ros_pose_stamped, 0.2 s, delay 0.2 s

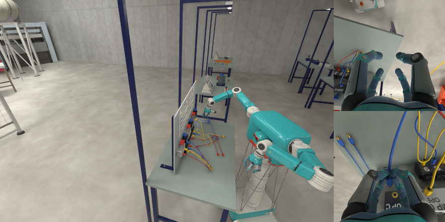R 370 -643 207, 19 -13 -97, 97 19 16, 13, tips 0 -9 124, 8 0 123, 0 17 123, -17 0 123. L 378 267 319, 20 -5 -98, -54 83 -15, 44, tips 0 28 123, 29 0 123, 0 -29 123, -29 0 123. Base. Camera 1036 988 1230, -11 -87 -48, -99 13 -2
right_pose: {position: {x: 0.3696, y: -0.6428, z: 0.2067}, orientation: {x: 0.637, y: 0.762, z: 0.011, w: 0.114}}
right_gripper: {position: 0.0127}
right_thumb: {thumb_x: 0.0000, thumb_y: -0.0090, thumb_z: 0.1235}
right_index: {index_x: 0.0079, index_y: 0.0000, index_z: 0.1228}
right_middle: {middle_x: 0.0000, middle_y: 0.0171, middle_z: 0.1226}
right_ring: {ring_x: -0.0169, ring_y: 0.0000, ring_z: 0.1226}
left_pose: {position: {x: 0.3777, y: 0.2673, z: 0.3193}, orientation: {x: -0.290, y: 0.951, z: -0.053, w: 0.089}}
left_gripper: {position: 0.0438}
left_thumb: {thumb_x: 0.0000, thumb_y: 0.0285, thumb_z: 0.1231}
left_index: {index_x: 0.0285, index_y: 0.0000, index_z: 0.1231}
left_middle: {middle_x: 0.0000, middle_y: -0.0288, middle_z: 0.1232}
left_ring: {ring_x: -0.0286, ring_y: 0.0000, ring_z: 0.1231}
base: {forward: 0.0000, left: 0.0000, turn_left: 0.000}

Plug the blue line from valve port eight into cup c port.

right_pose: {position: {x: 0.3998, y: -0.6541, z: 0.2086}, orientation: {x: 0.600, y: 0.792, z: 0.017, w: 0.113}}
right_gripper: {position: 0.0000}
right_thumb: {thumb_x: 0.0000, thumb_y: 0.0190, thumb_z: 0.1015}
right_index: {index_x: -0.0282, index_y: 0.0000, index_z: 0.0887}
right_middle: {middle_x: 0.0000, middle_y: -0.0191, middle_z: 0.0936}
right_ring: {ring_x: 0.0192, ring_y: 0.0000, ring_z: 0.0936}
left_pose: {position: {x: 0.3777, y: 0.2674, z: 0.3192}, orientation: {x: -0.290, y: 0.951, z: -0.053, w: 0.089}}
left_gripper: {position: 0.0439}
left_thumb: {thumb_x: 0.0000, thumb_y: 0.0286, thumb_z: 0.1231}
left_index: {index_x: 0.0286, index_y: 0.0000, index_z: 0.1230}
left_middle: {middle_x: 0.0000, middle_y: -0.0288, middle_z: 0.1233}
left_ring: {ring_x: -0.0288, ring_y: 0.0000, ring_z: 0.1231}
base: {forward: 0.0000, left: 0.0000, turn_left: -0.001}
